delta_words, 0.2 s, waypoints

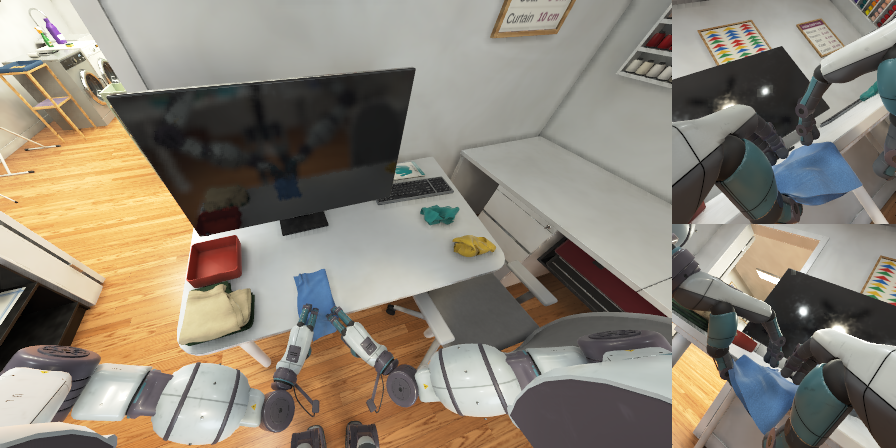R 8 802 250, -50 67 55, -45 -74 50, 79, tips 21 8 153, 30 108 155, 6 108 155. L -84 793 263, 15 66 74, -14 75 -64, 59, tips 22 -19 153, 30 -98 155, 6 -98 155. Base. Head -5 48. Camera 1073, 0 74 67, 100 0 0

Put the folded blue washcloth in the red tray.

R right 0 open 1t500500500i500500500m500500500 L right 1 up 3 near 7 close 7t500497500i500505500m500505500 B500500500
